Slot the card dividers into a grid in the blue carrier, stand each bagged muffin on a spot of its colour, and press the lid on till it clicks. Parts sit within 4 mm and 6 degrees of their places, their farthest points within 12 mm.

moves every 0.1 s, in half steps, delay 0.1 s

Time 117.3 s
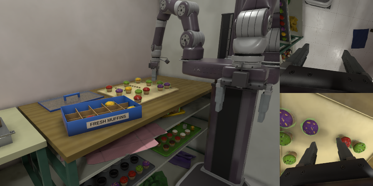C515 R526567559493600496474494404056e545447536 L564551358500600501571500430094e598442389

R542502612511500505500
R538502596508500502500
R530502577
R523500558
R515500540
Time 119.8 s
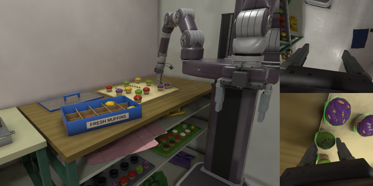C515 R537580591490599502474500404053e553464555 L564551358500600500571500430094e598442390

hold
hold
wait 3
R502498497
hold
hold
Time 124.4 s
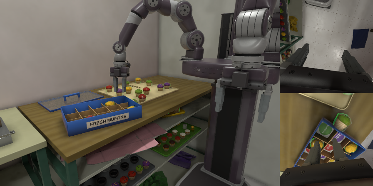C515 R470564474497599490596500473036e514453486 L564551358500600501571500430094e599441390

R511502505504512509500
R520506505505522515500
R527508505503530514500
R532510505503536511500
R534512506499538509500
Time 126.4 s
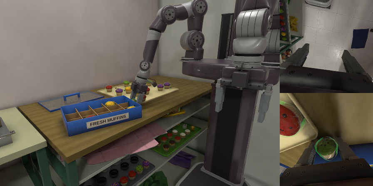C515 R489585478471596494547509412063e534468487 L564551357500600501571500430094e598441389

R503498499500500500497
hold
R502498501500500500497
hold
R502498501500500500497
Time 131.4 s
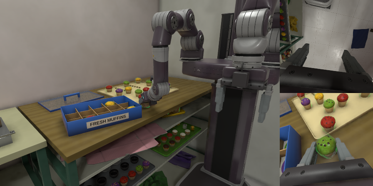C515 R504581480471555579594500534052e524482437 L565551357500600501571500430094e599442390

R501506498e500508496
R502506501
R502506501
R502498501
hold
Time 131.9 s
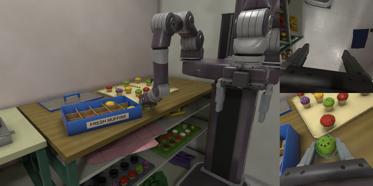C515 R504583479471554579594500534052e523484436 L565551357500600501571500430094e599442390

hold
hold
hold
hold
R502498501500500500515
hold
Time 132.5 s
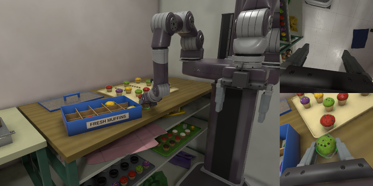C515 R504583479471555579594500534052e523483436 L564551357500600501571500430094e599442390

hold
hold
R501500503
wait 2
R501494498492508498500
R501488498484518492500
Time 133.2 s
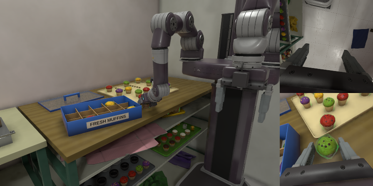C515 R504583480472554579594500534067e523483436 L564551357500600501571500430094e599442390

R501484498477526488500
R501482498471532487500
R500478496463538487500
R500474496459542487500
R500472496455544489500
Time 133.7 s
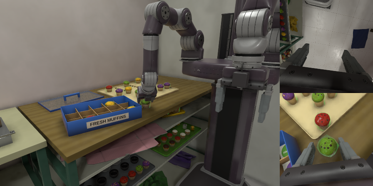C515 R504579479496573568599496511067e517469447 L564551357500600501571500430094e599442390

R499474495455542493500
R500474493456542499500
R500474493457544502500
R499476495459542510500
R498480496461538518500
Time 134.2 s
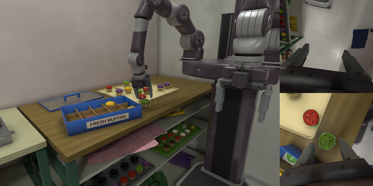C515 R504572477519594530596488475067e513453468 L564551358500600501571500430094e599442390

R499484497469532523500
R501488498480526525500
R500492500486520522500
R502496501492514516500
R502498501
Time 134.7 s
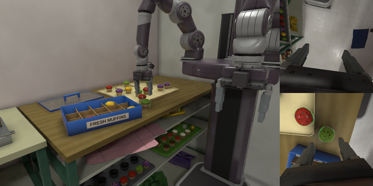C515 R503569476504600502588498452067e517445480 L564551358500600501571500430094e599442390

hold
R502498501499500502500
hold
R503498499500500500500
R503498499
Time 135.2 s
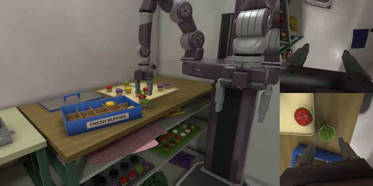C515 R503569476499600500586500449067e518444480 L564551357500600501571500430094e599442390

hold
R502500501500500500497
R504512500
R505528499
R507540497500500500497
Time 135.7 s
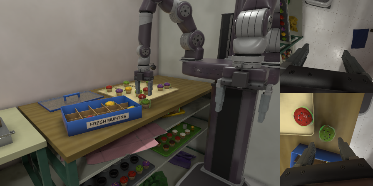C515 R503570476500600500586500449064e517445480 L564551358500600501571500430094e599442390

R507546497
R505542499
R502530501
R502516501
hold
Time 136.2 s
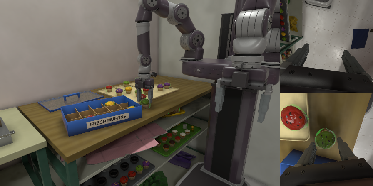C515 R504581476500600500586500449061e510455477 L564551357500600501571500430094e599442390

hold
hold
hold
R502498501500498500497
hold
R502498501500500500497
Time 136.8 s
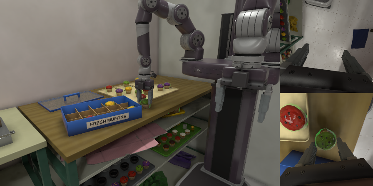C515 R504582476500600500587500450058e510455477 L564551358500600501571500430094e599442390

hold
R503498499500500500497
hold
R502498501500500500497
hold
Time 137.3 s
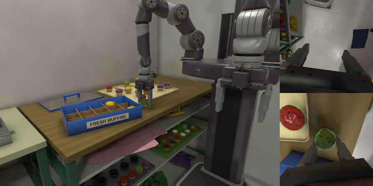C515 R504582475500600500587500450052e510455477 L564551358500600501571500430094e599442390

hold
hold
R503478499
R503454499
R500430500e553440513 Le498498499
R495418501500498500500
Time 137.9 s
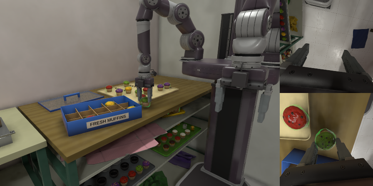C515 R504577476500600500586500450052e513451478 L564551358500600501571500430094e599442390

R462424498500492500500
R425444496500484500500
R396470493500476500500
R389490493500474500500
R403504494500478500500
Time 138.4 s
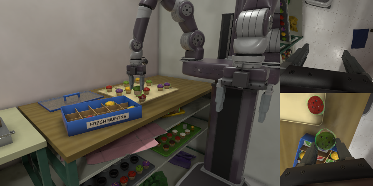C515 R490561475500600500591500459052e519442482 L565551357500600501571500430094e599442390

R420510496499482502500
R444514499499488502500
R463514499501492503500
R482508498
hold
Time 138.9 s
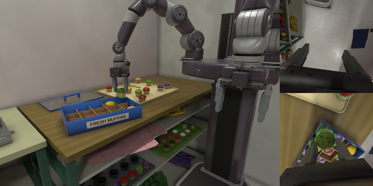C515 R471564474501600500596499473052e510451482 L564551358500600501571500430094e599442390

R503498499499500502500
hold
hold
hold
hold
R502512501
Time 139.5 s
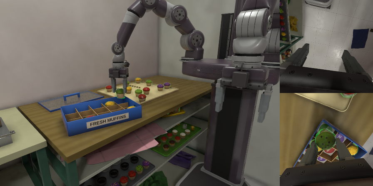C515 R470565474500600500597500474052e510451482 L564551358500600501571500430094e599442390

R502528501
R502538501
R503540499
R504538500
R504532500
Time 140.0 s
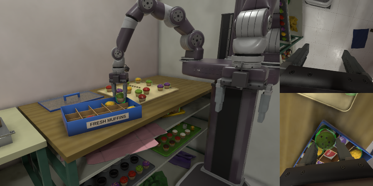C515 R470572474500600500597500474052e506457481 L564551358500600501571500430094e599442390

R502522501
R502516501
hold
R503502499
hold
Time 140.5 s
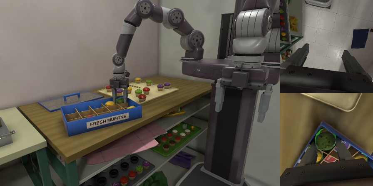C515 R470579474500600500597500474052e504461480 L564551358500600501571500430094e599442390

hold
R503498499500500500504
hold
hold
hold
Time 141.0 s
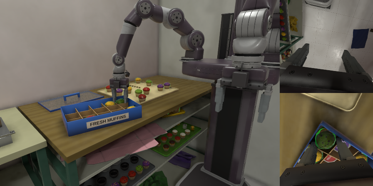C515 R470579474500600500597500474056e504461480 L564551358500600501571500430094e599442390

R503498502500500500497
hold
hold
hold
hold
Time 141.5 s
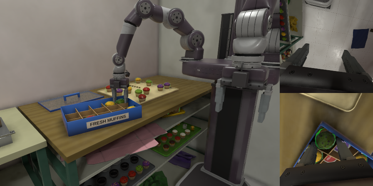C515 R470579474500600500597500474056e504461480 L564551358500600501571500430094e599442390

R502498501500500500497
hold
R503498499500500500497
hold
R503500499500500500497
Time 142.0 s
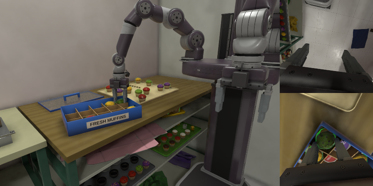C515 R470579474500600500597500474047e504461480 L564551358500600501571500430094e599442390

hold
hold
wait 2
R502500501500500500509
hold
hold
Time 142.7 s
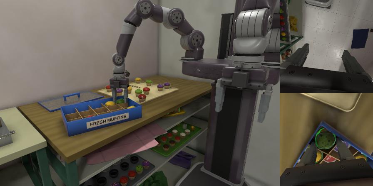C515 R470578474500600500597500474055e504461480 L564551357500600501571500430094e599442390

hold
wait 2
R502478501
R501456503
R503438514500504500500
R508434533497512501500
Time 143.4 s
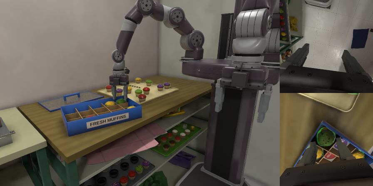C515 R470573474500600500596500474055e505458481 L564551358500600501571500430094e599442390

R514452569496524502500
R517476606495536501500
R521494627495544501500
R522500633493546503500
R521500635495546504500
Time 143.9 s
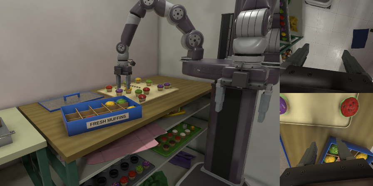C515 R473565498497600495585500447055e511449496 L564551358500600501571500430094e599442390

R523500636495546504500
R523502636497546505500
R522502637497546505500
R522502637499546506500
R522502637499546506500
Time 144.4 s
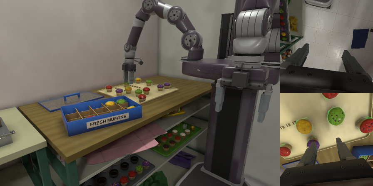C515 R478565533490599492556499417055e516450519 L564551358500600501571500430094e599442390

R522502637498546508500
R522500637499546509500
R522500640500548507500
R521502639500546507500
R522502640500546507500
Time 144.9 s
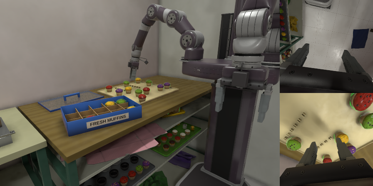C515 R484566570481598496518499402055e525455539 L564551358500600501571500430094e599442390

R522502637502546508500
R522502637503548507500
R522502640503548507500
R521500635505544508500
R520500625505540508500
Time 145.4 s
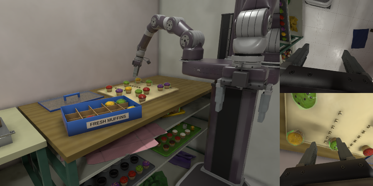C515 R489566606475597505476499403055e532467555 L564551358500600501571500430094e599442390

R516500604505534508500
R513502586504530505500
R511500563503522502500
R508500545503516502500
R504500524
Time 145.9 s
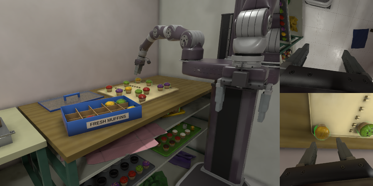C515 R493567629474596514452499412055e536483564 L564551358500600501571500430094e599442390

hold
R500498500
hold
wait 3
R502498497
hold
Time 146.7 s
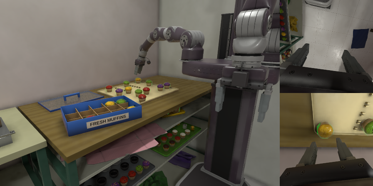C515 R493567631473595515450500413055e536486565 L564551358500600500571500430094e599442390

hold
hold
R501512498500502500504
R501528498
R501540498
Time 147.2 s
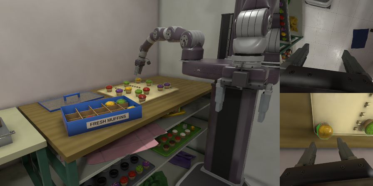C515 R493569631474595515449500414059e536486565 L564551358500600501571500430094e599442390

R501544498
R501540498
R501532498
R501516498
hold
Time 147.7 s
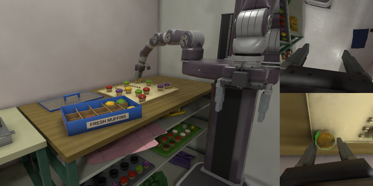C515 R493579631474595515449500414059e536495565 L564551358500600500571500430094e599442390

hold
hold
R503496499502498501497
hold
R501498498500500500497
hold
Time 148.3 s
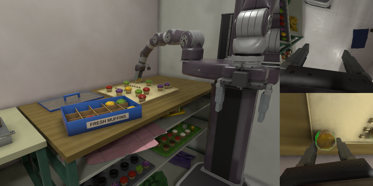C515 R493579631473595516450500413056e536495565 L564551358500600500571500430094e599442390

R501498498500500500497
hold
R503496499500500500497
hold
R501498498
R501498498
hold
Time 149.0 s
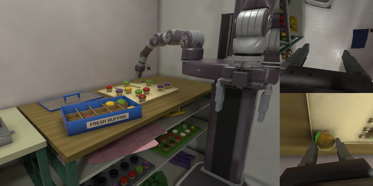C515 R493579631474595516450500413051e536495565 L564551358500600500571500430094e599442390

hold
R501474498
R501450498
R501424498
R501414491
R491426453
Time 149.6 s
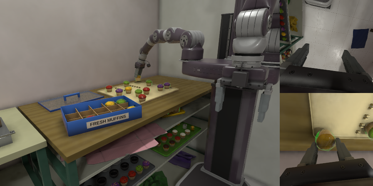C515 R493571631473595516450500414051e536488565 L564551358500600500571500430094e599442390

R485454406
R480476375
R478490363
R478498360
R477498357e473438437 Le500502500
